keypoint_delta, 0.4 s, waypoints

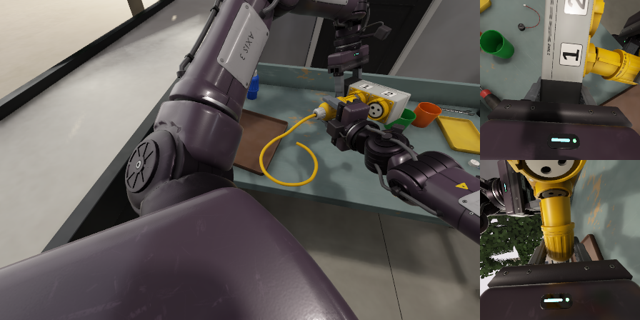R 236 345 449, -21 23 95, 13 97 -21, 48. L 329 354 538, 24 88 -41, -86 0 -51, 60. Camera 503, 0 78 62, 100 0 0

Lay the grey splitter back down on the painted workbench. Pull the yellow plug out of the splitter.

R496500498501509498499490502 L499499501509499504493499494
